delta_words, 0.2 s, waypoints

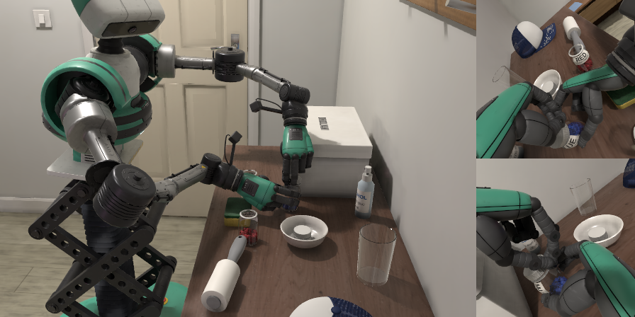R 129 593 1077, 76 46 46, 52 -1 -86, 40, tips 16 20 124, 25 75 126, 7 76 124, -10 43 56, -22 41 51. L 128 548 1071, 0 100 -1, 3 1 100, 0, tips 27 -51 117, 22 -57 124, 6 -59 123, -10 -43 55, -22 -43 50. Camera 639, 0 41 91, 100 1 0

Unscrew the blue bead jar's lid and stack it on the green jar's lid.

R right 0 tipaway 0 close 15t503542483i497478494m498479493r500500500l501499501 L down 1 tipaway 0t491499501i499508498m500506498r500500500l501500500
